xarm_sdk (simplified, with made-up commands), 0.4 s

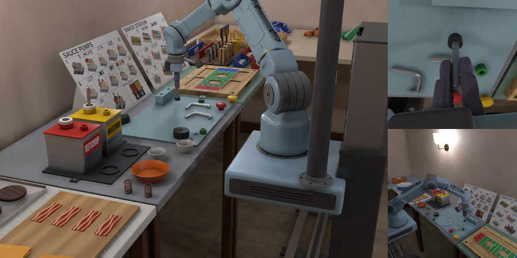R 547 -353 90, -1 0 -100, 26 -97 0, 8. Base. Camera -178 1432 688, 32 -87 -38, -94 -34 -1
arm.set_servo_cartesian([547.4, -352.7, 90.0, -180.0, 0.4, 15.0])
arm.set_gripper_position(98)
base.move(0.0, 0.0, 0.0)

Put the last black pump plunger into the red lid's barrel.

arm.set_servo_cartesian([556.4, -284.1, 122.5, -180.0, 0.3, 15.0])
arm.set_gripper_position(0)
base.move(0.0, -0.2, 0.0)
